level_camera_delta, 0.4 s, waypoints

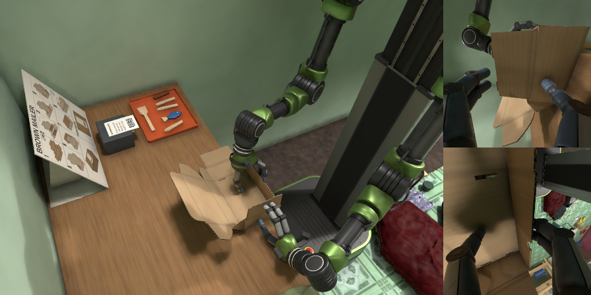R 164 974 694, 44 90 -7, 82 -37 43, 68, tips 0 -64 148, 12 20 147, -12 23 146. L 178 927 524, -50 -8 86, -11 99 2, 85, tips 0 51 145, 12 -52 146, -12 -51 146. Base. Camera 1019, 4 76 65, 100 -5 0

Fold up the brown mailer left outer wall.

R509515505505499492486t500516503i500498500m500496499 L496509500483509535503t500504500i500499500m500500501 B500500500
